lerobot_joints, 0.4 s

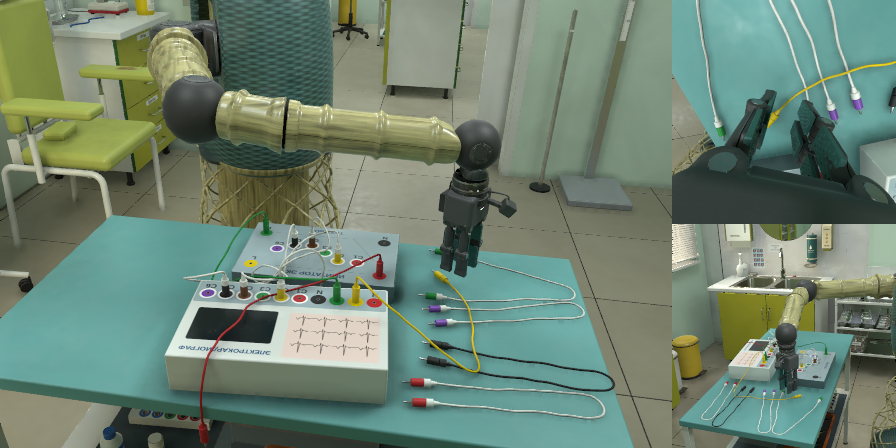R joints 92 2 84 78 93 84 39, 740 252 70, 0 0 -100, 61 -79 0, 32. Torso joints 587. Camera 1601 -225 664, -85 23 -48, 25 97 2
{"j1.pos": 91.6, "j2.pos": 2.0, "j3.pos": 83.9, "j4.pos": 78.4, "j5.pos": 92.7, "j6.pos": 84.5, "j7.pos": 38.7, "grip.pos": 28, "t1.pos": 587.5}

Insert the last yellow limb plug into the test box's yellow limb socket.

{"j1.pos": 91.8, "j2.pos": 2.6, "j3.pos": 83.1, "j4.pos": 80.5, "j5.pos": 92.8, "j6.pos": 83.6, "j7.pos": 59.9, "grip.pos": 28, "t1.pos": 587.5}
